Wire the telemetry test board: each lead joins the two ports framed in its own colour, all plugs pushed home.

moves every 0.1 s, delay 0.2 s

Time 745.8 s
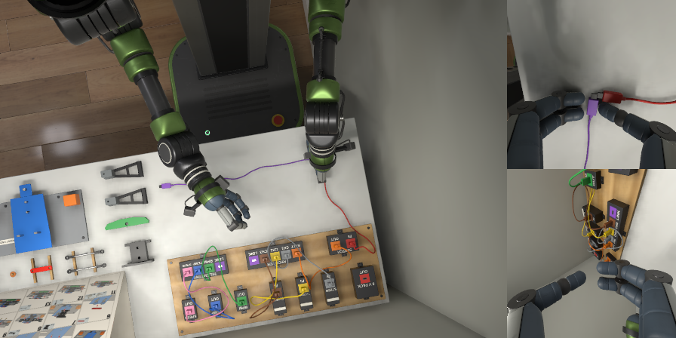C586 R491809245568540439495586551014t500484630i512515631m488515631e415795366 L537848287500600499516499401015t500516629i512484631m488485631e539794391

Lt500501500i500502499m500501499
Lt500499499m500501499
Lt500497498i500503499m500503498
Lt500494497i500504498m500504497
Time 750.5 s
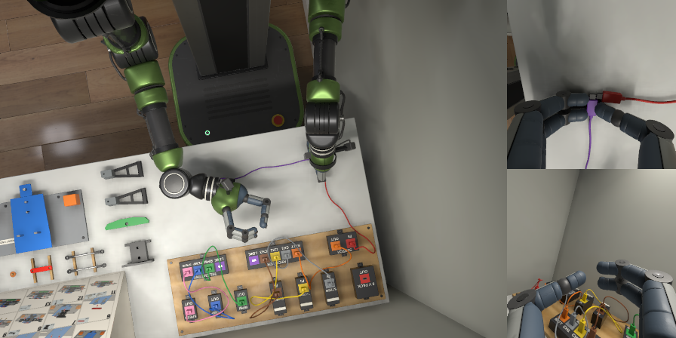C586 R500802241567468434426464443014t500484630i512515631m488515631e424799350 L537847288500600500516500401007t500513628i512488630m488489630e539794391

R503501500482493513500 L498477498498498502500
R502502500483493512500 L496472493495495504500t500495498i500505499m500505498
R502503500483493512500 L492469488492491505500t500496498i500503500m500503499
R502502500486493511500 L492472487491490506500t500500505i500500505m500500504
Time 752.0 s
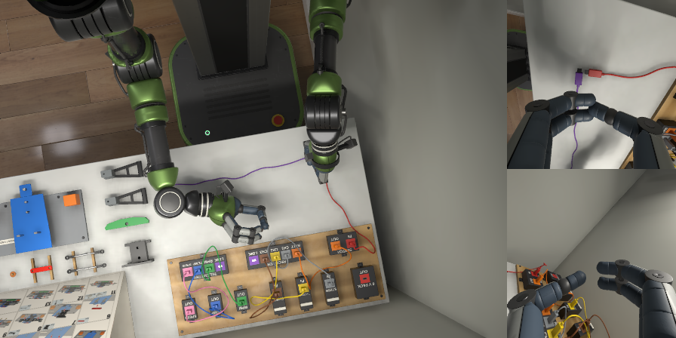C586 R502803241584467457448428454014t500484630i512515631m488515631e428800341 L534833283494599489527491404000t500505629i512496631m488497631e539794391

hold
Lm500501499
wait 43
R500500500496497503500 L500500503501500499500i500499500m500499500
R500501500492494506500 L501502504502501499500t500505500i500494500m500494500
R499502499487492509500 L501503506503501498500t500512501i500488500m500488500
R499504499485490511500 L501504507504501498500t500514501i500487500m500486500
R499504499485489511500 L501504508504501497500i500490500
R499504499485489512500 L502504508504502498500t500505500
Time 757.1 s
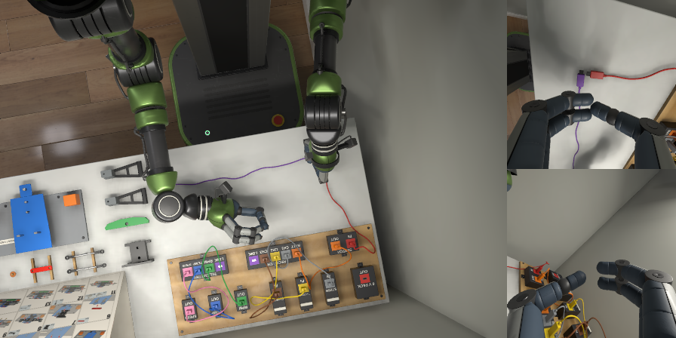C586 R502804241588468464454422457014t500484630i512515631m488515631e428800338 L534834284495599491526492404001t500509629i512492630m488492631e539794391

R500503500485489512500 L502504508504502498500
R499503499485488512500 L502505508504502498500
R499503499486488512500 L501507508504501497500
R498503499486487512500 L501511507503501498500
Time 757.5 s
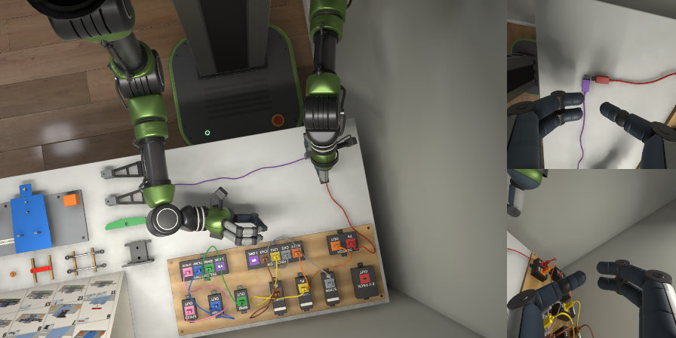C586 R502806241595475481470410468014t500484630i512515631m488515631e429799331 L535835286497600496525496403021t500519630i512482631m488482631e540794391

R499503499486487513500 L501519505
R498504499486486513500 L501526503501500499500
R498503499486486513500 L500526502
R498504499487486513500 L500521501
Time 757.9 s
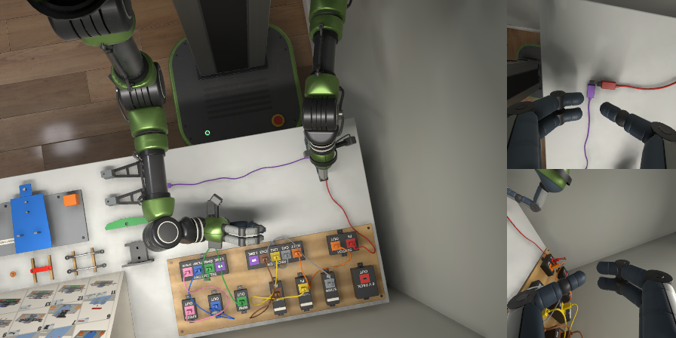C586 R502807241599487498487403480014t500484630i512515631m488515631e430799323 L535839288500600499523500403021t500520630i512482631m488481631e540794391

R498503499488487513500 L500514501
R498504498488487514500 L501508501
R497503498488486514500 L503505502
R497503499489485514500 L504503502
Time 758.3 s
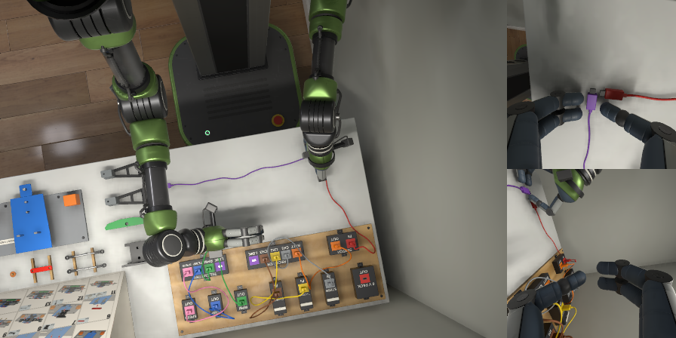C586 R501809241599503515504400495014t500484630i512515631m488515631e432797316 L536847289500600500523500403021t500520630i512482631m488481631e540794392

R498502499492488511500 L503503502
R499502500495492508500 L501504501
hold
hold
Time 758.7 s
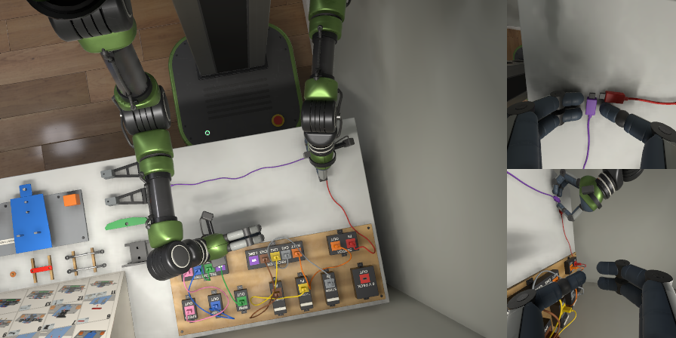C586 R500811240593521529519402510014t500484630i512515631m488515631e434795309 L536848289500600500523500403020t500519629i512482631m488481631e540793392

Lt500502502
R500499500
Lt500497501i500505500m500505500
hold
Lt500497501m500505500
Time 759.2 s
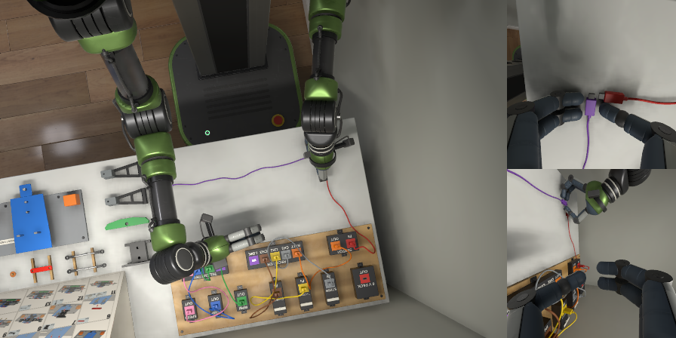C586 R500811240591525532522403513014t500484630i512515631m488515631e435794308 L536848289500600499523499403019t500518628i512482630m488481631e540793392

Lt500497501i500505500m500505500
Lt500497501i500505500m500505500
Lt500502501i500505500m500502500
Lt500500501i500500499
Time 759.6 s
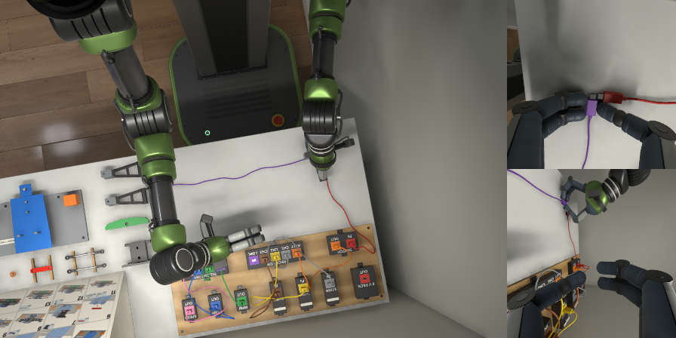C586 R500811240591525532522403513014t500484630i512515631m488515631e435794308 L537848288500600499523499403011t500515628i512487630m488486630e540793392

Lt500498498i500501498m500501498
Lt500495498i500502498m500503498
hold
hold
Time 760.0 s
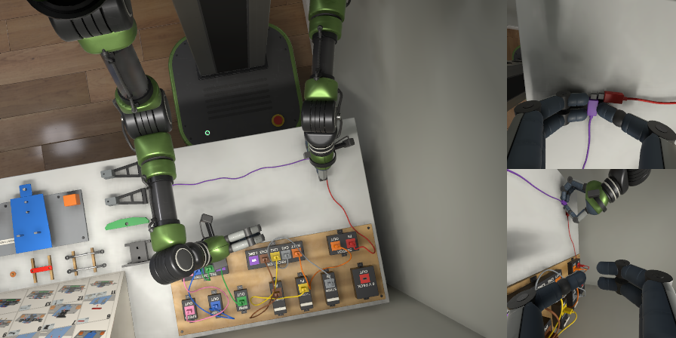C586 R500811240591525532522403513014t500484630i512515631m488515631e435794308 L537848288500600499523499403010t500515628i512488630m488488630e540793392

hold
Lt500494498i500505498m500505498
Lt500492496i500506497m500506497
Li500507497
Lm500507497
L500500502
L500497502
L500494502
L499491501
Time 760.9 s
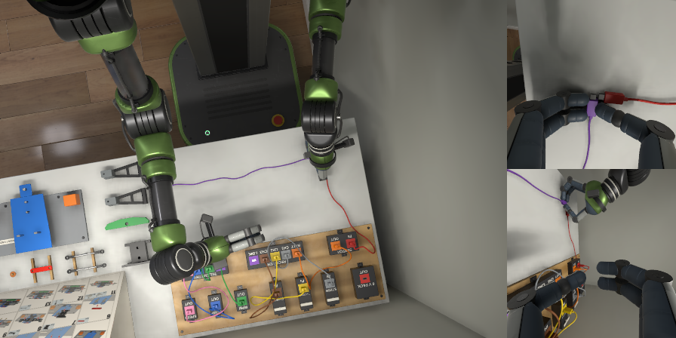C586 R500811240591525532522403513014t500484630i512515631m488515631e435794308 L537848289500600500523500403007t500513627i512489630m488488630e540793392

L499490501
L499491501
hold
hold
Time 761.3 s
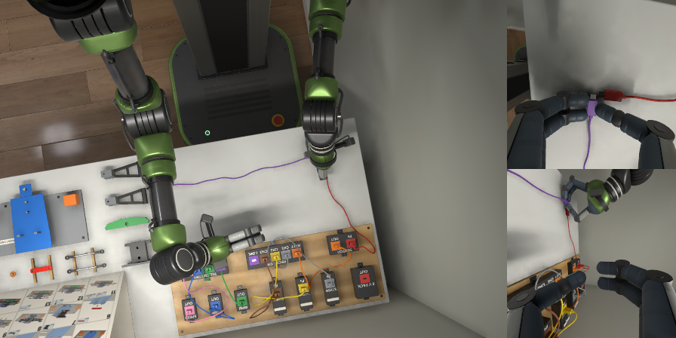C586 R500811240591525532522403513014t500484630i512515631m488515631e435794308 L536846289500600500523500403007t500513627i512489630m488489630e540793392

hold
hold
L500497501
L500494500
L500487500
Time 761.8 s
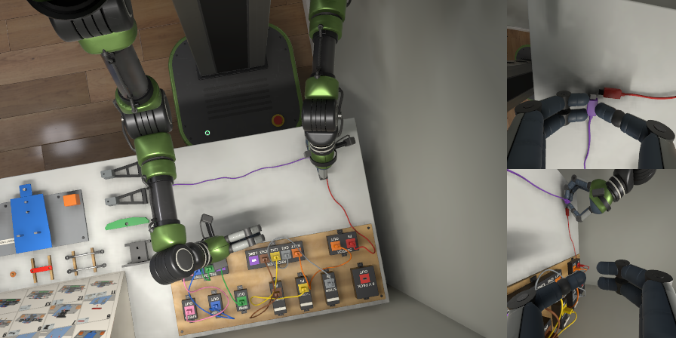C586 R500811240591525532522403513014t500484630i512515631m488515631e435794308 L536845289500600500523500403007t500513627i512489630m488489630e540793392

L499480499499499501500
L496473495496497502500
L493468490493494504500
L490467484489490506500
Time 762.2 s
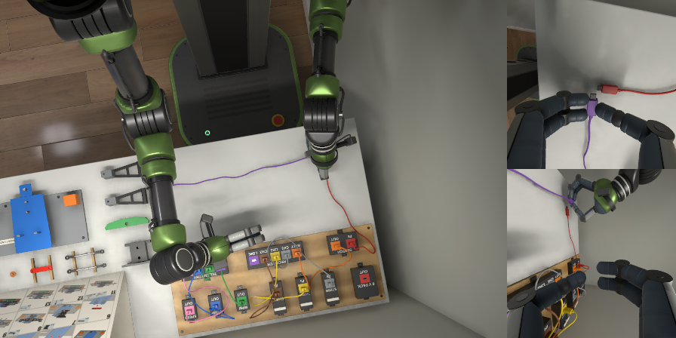C586 R500811240591525532522403513014t500484630i512515631m488515631e435794308 L536840288500600499524499403007t500513627i512489630m488489630e540794392

L488468480487488508500
L486471477486487509500t500494497m500506497
L484474474485486509500
L482480470484486509500
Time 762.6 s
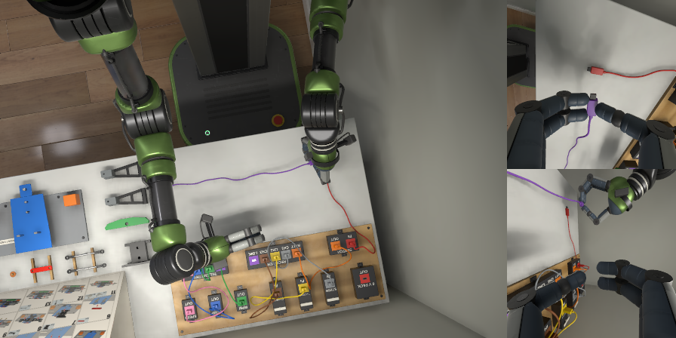C586 R500811240591525532522403513014t500484630i512515631m488515631e435794308 L533829283494599487535490407007t500513627i512489630m488489630e541794391

L480485467484485509500
L479490465484485509500
L478491464484485509500
L478492464483485509500
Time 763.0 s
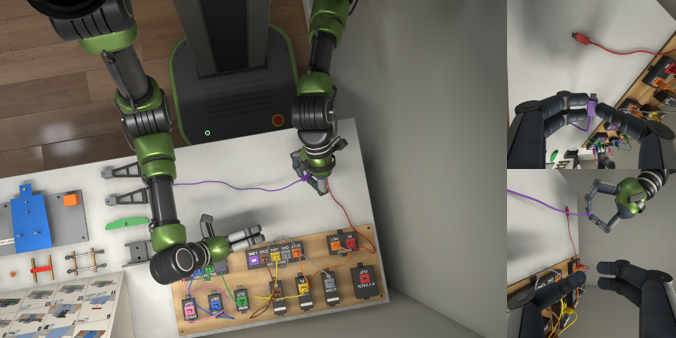C586 R500811240591525532522403513014t500484630i512515631m488515631e435794308 L527823272487594468552478417008t500513627i512489630m488489630e543795387

L477491463483485509500
R502500502 L477492463483485509500
R506501503 L477492464484486509500
R511503505 L480493469486488508500
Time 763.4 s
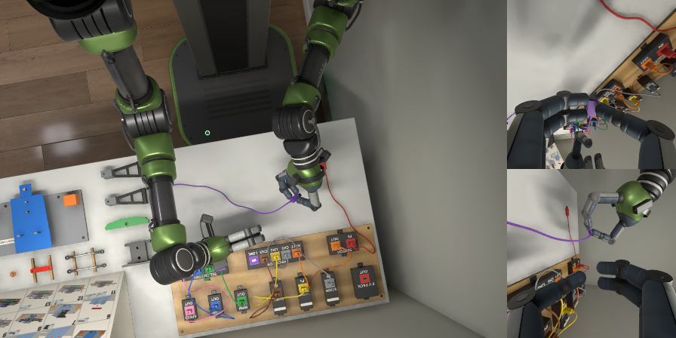C586 R500811240591525532522403513014t500484630i512515631m488515631e435794308 L520820258486584448568470433008t500513627i512489630m488489630e544797380

R514504506 L485494476489490507500
R511503505 L491496487493494504500
R506501504
hold
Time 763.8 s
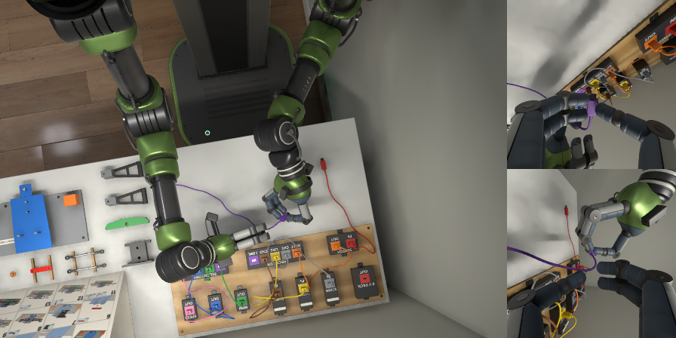C586 R504812241591525532522403513014t500484630i512515631m488515631e435795308 L513817248487574434579467448008t500513627i512489630m488489630e543799371

R500499501499500500500
R500499501t500499500
L500500500
hold
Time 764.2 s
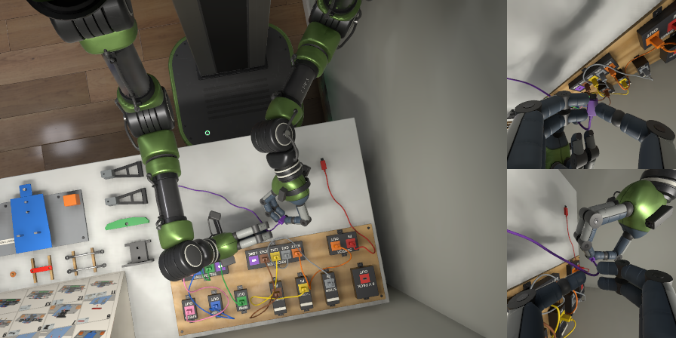C586 R504813242591525532522403513014t500484630i512515631m488515631e436795309 L513817247488573432580467450008t500513627i512489630m488489630e542799370

hold
L500499501
Rt500494500i500507500m500507500
R499500500t500490500i500511500m500511500
hold
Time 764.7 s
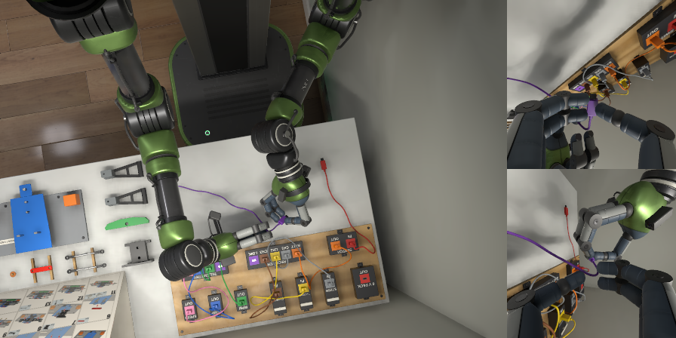C586 R505813242591525532522403513015t500483630i512515631m488515631e436795309 L513817247488573432580467450008t500513627i512489630m488489630e542799370

R499501499
R499501499
hold
R499500499
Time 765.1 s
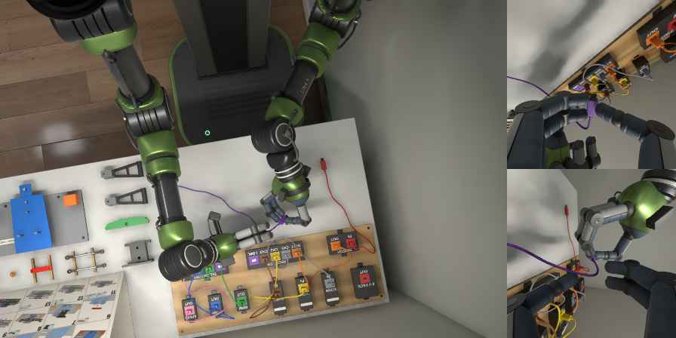C586 R504813241591525532522403513034t500474630i512525631m488525631e436795309 L513817247488573432580467450008t500513627i512489630m488489630e542799370

hold
hold
hold
hold
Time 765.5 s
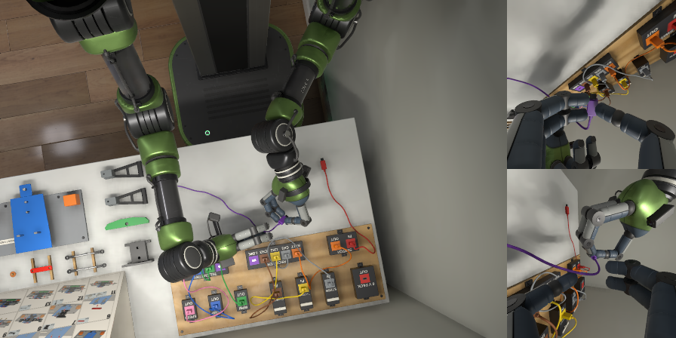C586 R504813241591525532522403513035t500473630i512526631m488526631e436794308 L513817247488573432580467450008t500513627i512489630m488489630e542799370

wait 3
R504500502
R508500503
R512501505
R513501506t500505500i500496500m500495500
R512502507i500495500
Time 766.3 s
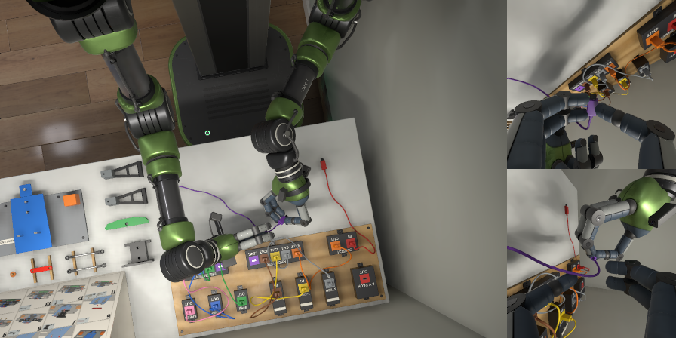C586 R506813241591525532522403513035t500473630i512526631m488526631e436794308 L513817247488573432580467450008t500513627i512489630m488489630e542799370

R509501506t500505500i500495500m500495500
R505501504t500501500i500499500m500499500
Rt500504498i500498499m500497499
Rt500501500i500498500m500498500
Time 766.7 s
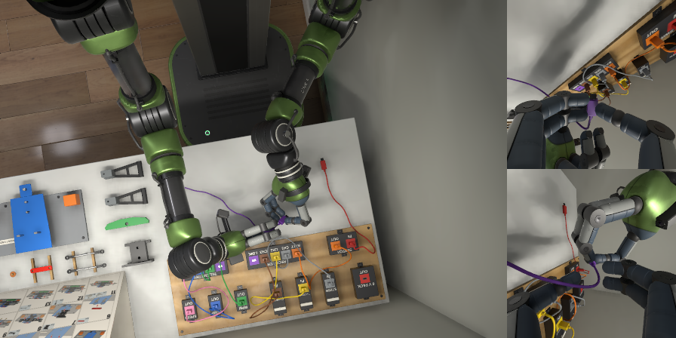C586 R509814243591525532522403513026t500478630i512521631m488521631e437795309 L513817247488573432580467450008t500513627i512489630m488489630e542799370

Rt500504498i500497499m500497499
Rt500507497i500495498m500495498
Rt500500501i500499500m500500501
R500499501m500501501
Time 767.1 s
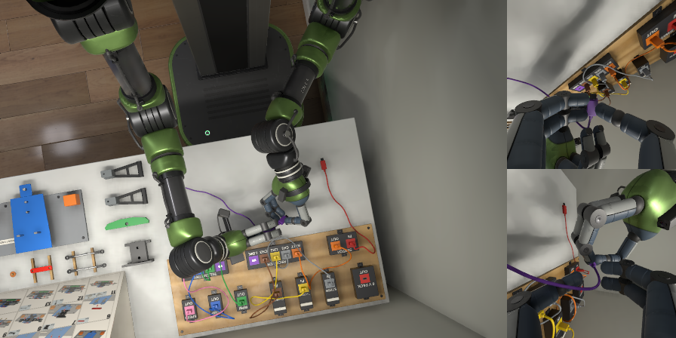C586 R510814243591525532522403513021t500481629i512519630m488519630e437795309 L513817247488573432580467450008t500513627i512489630m488489630e542799370

Rt500496502
R501499502t500501500i500500501m500499500
R502500502501501500500t500508495i500495498m500494497
R503500503t500502499i500499500m500498499
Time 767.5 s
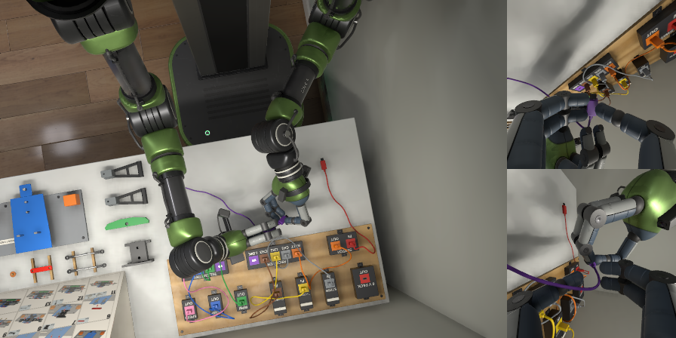C586 R510814243591525532522403513021t500481630i512519630m488519631e437795309 L513817247488573432580467450008t500513627i512489630m488489630e542799370

R504500503502501500500t500509495i500493497m500493497
R504500504t500498502i500499501m500500501
R504501504t500503499i500497499m500497499
R505501504501500500500t500496504i500501502m500502502
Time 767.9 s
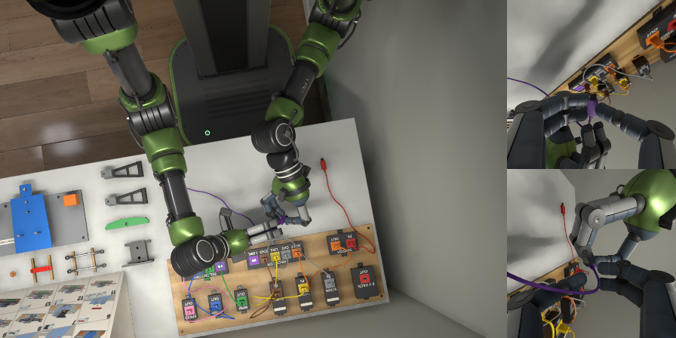C586 R511814244592525531522403512010t500487626i512515629m488514629e437795310 L513817247488573432580467450008t500513627i512489630m488489630e542799370

R507502504
R509502504t500497502
R508502504
R506501504
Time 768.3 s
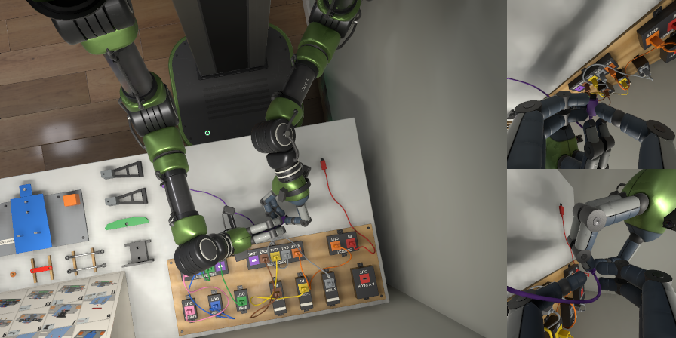C586 R513815245592524532522403510013t500485629i512515630m488514630e438795310 L513817247488573432580467450008t500513627i512489630m488489630e542799370

hold
hold
R501499501
Rt500505500i500495500m500495500
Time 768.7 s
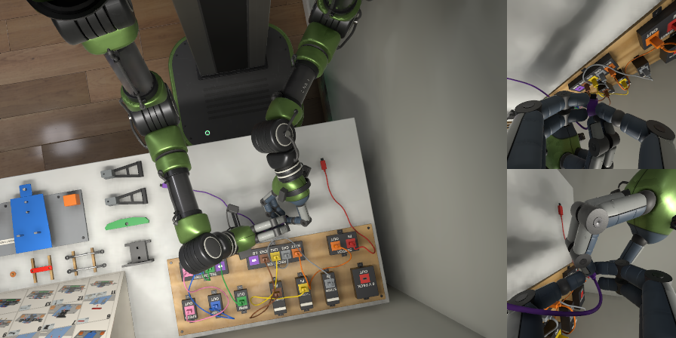C586 R515815246592524532522403510014t500484629i512515630m488515630e438795310 L513817247488573432580467450008t500513627i512489630m488489630e542799370

hold
Rm500495500
R500500501t500505500i500496501m500495500
Rt500499500i500496501m500495500
Rt500499500i500495500m500495500
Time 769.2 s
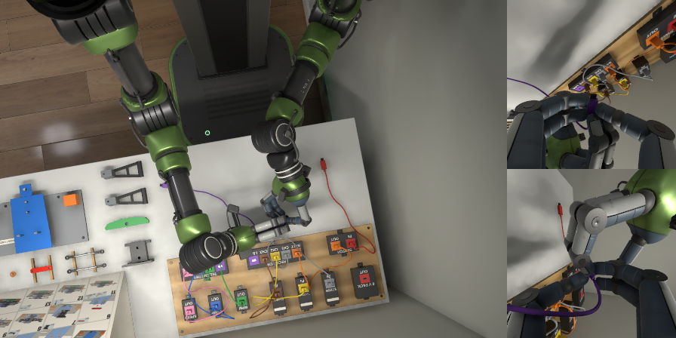C586 R515815246592524532522403510005t500488629i512511630m488510631e438795310 L513817247487573432580467450008t500513628i512489630m488489630e542799370

Ri500495500m500496500
Rt500506497i500496498m500497498
Rt500516489i500490493m500491493
Rt500524480i500483487m500484488
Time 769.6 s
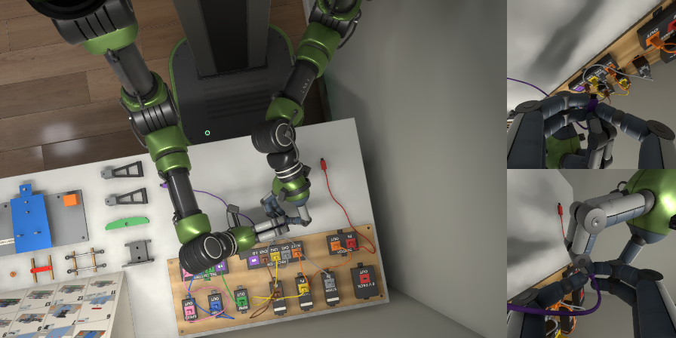C586 R515815246592524532522403510002t500487630i512508631m488505631e438795310 L513817247487573432580467450008t500514628i512489630m488489630e542799370

Rt500523479i500480486m500484488
Rt500522481i500478484m500487491
Rt500520483i500476484
hold
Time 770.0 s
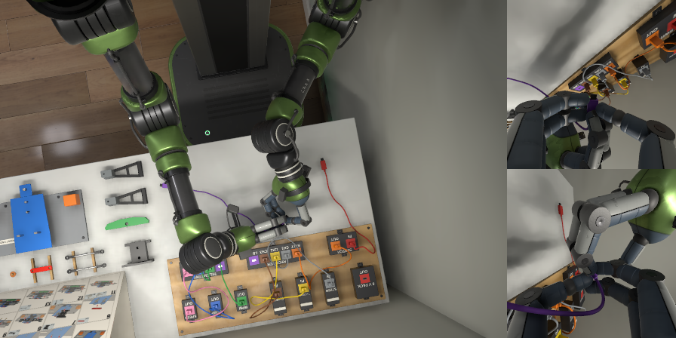C586 R515816245592524532522403510000t500493626i512510630m488497625e438795310 L513817247487573432580467450008t500514628i512489630m488489630e542799370

hold
Lt500496498i500503498m500503498
L500501501500502499500t500500501i500501500m500501500
L501501501499507496500t500502500i500498500m500498500
L503502501499513493500t500503500i500497500m500497500
Rt500518487i500478485m500492494 L504503501499518490500i500497500m500497500
Rt500514491i500480486m500495496 L505503501499520489500
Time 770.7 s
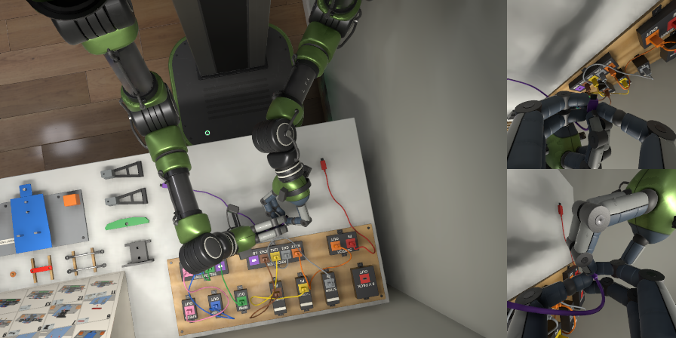C586 R515816245592524532522403510000t500493626i512510631m488496625e438795310 L513817247487573433578466448010t500515629i512488630m488488630e542799371

Rt500510495i500481487m500497498 L505502501499521489500
Rt500507498i500484489m500499500 L505502502499520489500i500498500m500498500
Rt500506498m500499500 L504502502499519489500t500500501
L503501501498517491500
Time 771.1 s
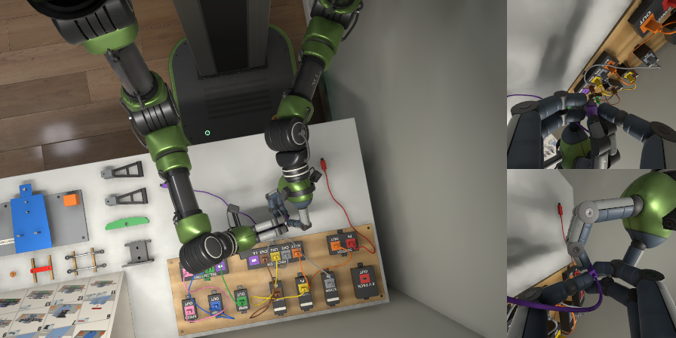C586 R515815246592524532522403510000t500494626i512510632m488497626e438795310 L514818247481574436560457433015t500517628i512486630m488485630e543798375

Rt500508496i500484489m500497498 L502500501499511494500i500499501
L502500501499506497500m500499501
hold
Lt500496500i500504500m500503500
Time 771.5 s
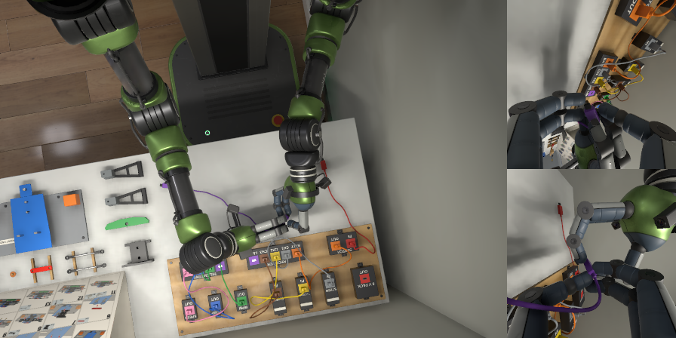C586 R515815246592524532522403510000t500493628i512509632m488498627e438795310 L515819247477576439541451423016t500518629i512484630m488484630e541798378

L499499501t500495500i500505500m500505500
Li500505500
Lt500496500i500504500m500505500
Rt500508497i500483488 Lt500495497i500504498m500503498
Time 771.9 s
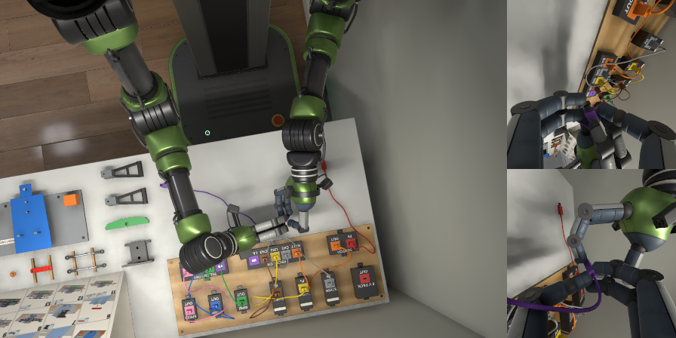C586 R515815246592524532522403510000t500493628i512509632m488498627e438795310 L516819247476576440539450422014t500516629i512485631m488485631e541798378

Lt500491494i500507496m500507496
Li500505496
Li500504497m500507496
Rt500510494i500481485m500495496 L500499501
